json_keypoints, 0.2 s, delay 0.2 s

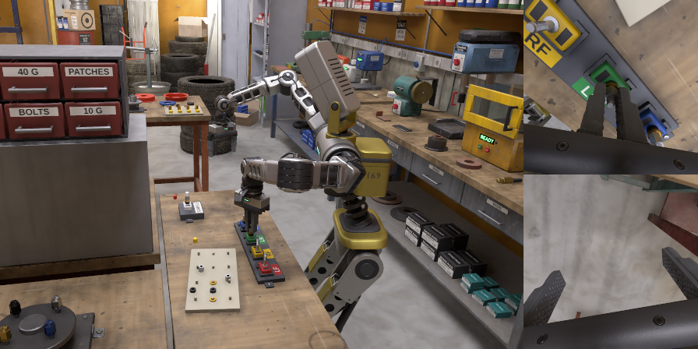R 478 -355 132, 0 0 -100, 75 66 0, 110. L 333 195 61, -1 -1 -100, 78 -63 0, 13. Base. Camera 307 1503 757, 0 -93 -36, -100 -1 4
{"right": {"points": [477.8, -355.5, 251.7, 429.4, -398.3, 131.5, 526.8, -312.2, 131.9]}, "left": {"points": [334.1, 195.7, 181.4, 346.3, 184.5, 61.4, 320.4, 205.4, 61.4]}, "base": [0.0, 0.0, 0.000]}

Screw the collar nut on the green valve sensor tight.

{"right": {"points": [477.9, -355.4, 251.6, 429.5, -398.2, 131.4, 526.9, -312.1, 131.8]}, "left": {"points": [334.1, 195.3, 180.4, 333.5, 184.9, 60.5, 333.1, 205.1, 60.4]}}
